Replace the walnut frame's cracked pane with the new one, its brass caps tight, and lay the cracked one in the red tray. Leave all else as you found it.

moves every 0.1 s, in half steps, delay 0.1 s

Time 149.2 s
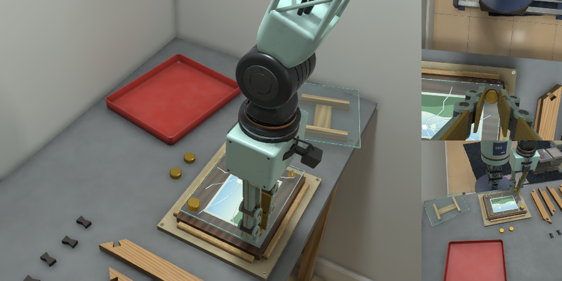C543 R525682393500600500461500408024e563489368

R500500500498418500500
R500500500500420500500
R500500500502418500500
R500500500500418500500
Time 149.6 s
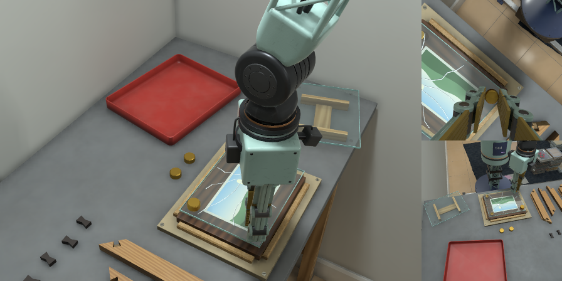C543 R525682393500600500521500402024e563489368

R500500500500418500500
R500500500500418500500
R500500500500418500500
R500500500500418500500
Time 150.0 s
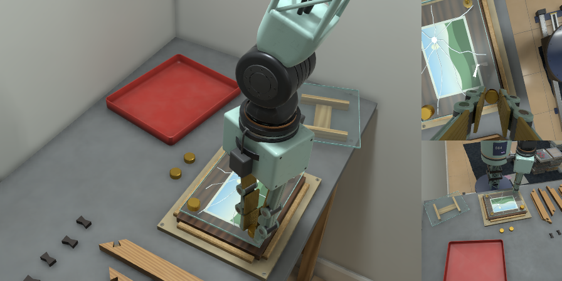C543 R525682393500600500568500427024e563489368

R500500500500418500500
R500500502500418500500
R500500502500418500500
R500500500500418500500
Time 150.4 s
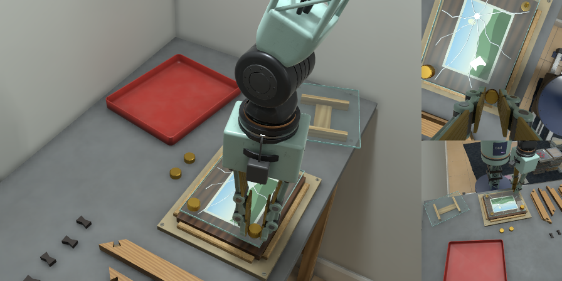C543 R525682394500600500599500487024e563489369

R500500500500418500500
R500498500500424500500
R500496500500454500500
R500494500500484500500
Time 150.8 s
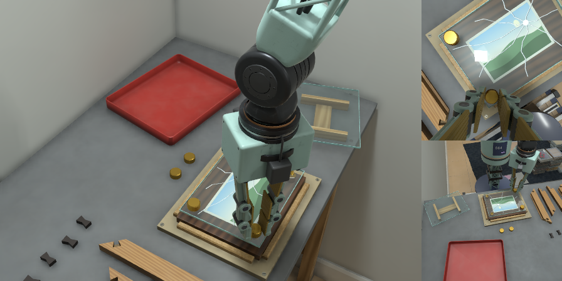C543 R525682394500600500592500539024e563489368

R500492500
R500492500
R500494500
R500496500
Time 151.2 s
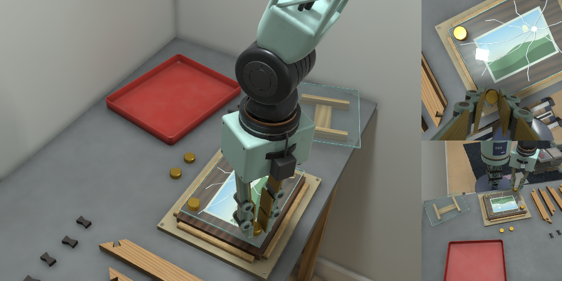C543 R525681393500600500589500545024e564488368

hold
hold
hold
R496498502500504500500
R492494503500510500500
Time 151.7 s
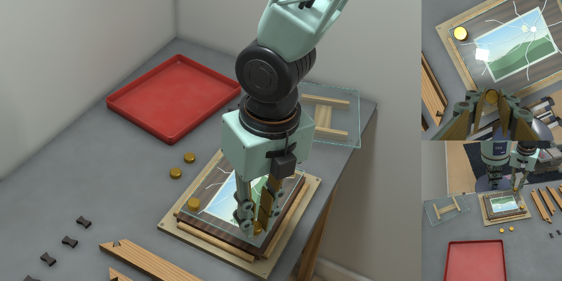C543 R525680393500600500589500545024e564487368

R481490509500526500500
R469486514500544500500
R450486520500560500500
R434488527500572500500
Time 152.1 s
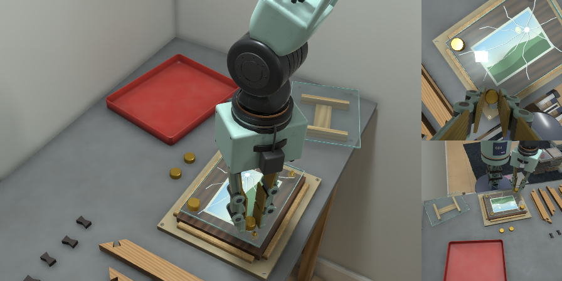C543 R521678395501600500596500527024e564487367

R425494532500578500500
R421498536502582502500
R419500536504582502500
R417500534504582504500
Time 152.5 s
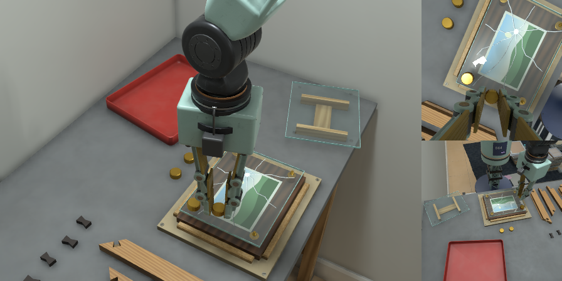C543 R506676402502600499596498471024e559493369

R417500534502580504500
R419502534502580504500
R423508534502582502500
R429516531504582502500
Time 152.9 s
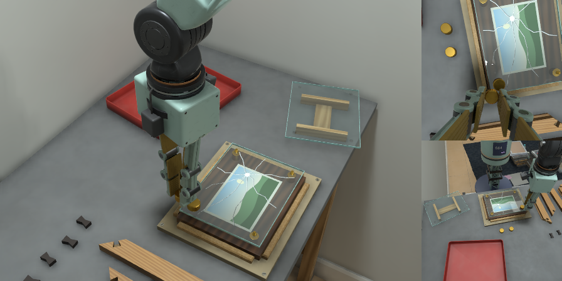C543 R486677410502600499555498417024e549503372

R442528524504582504500
R452540518504580504500
R467552516504580504500
R477554510502578502500
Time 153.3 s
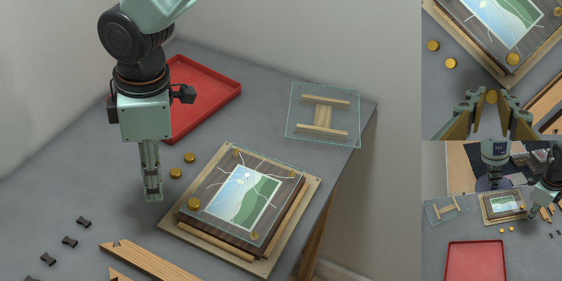C543 R475683415502600499498499400024e542514375

R487550507502570504500
R494542504502558504500
R498530502502540502500
R500520500502522500500
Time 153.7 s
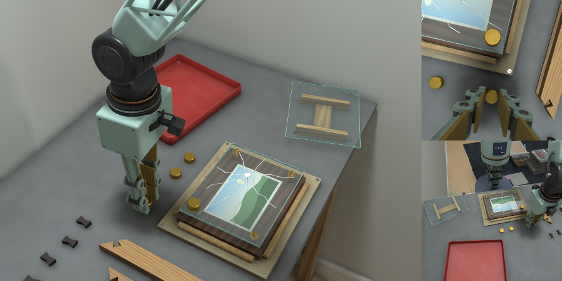C543 R472693417500600499451500413024e538520378

R500510500
R500504500500502500520
hold
hold
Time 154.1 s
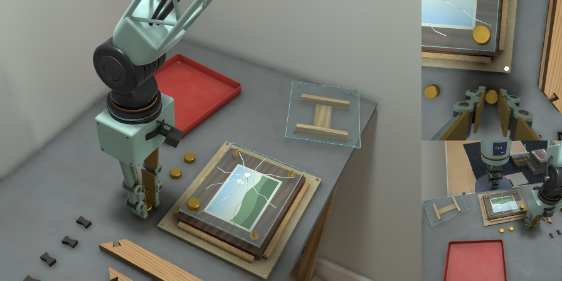C543 R472695417500600500446500416024e538521378

hold
hold
hold
hold
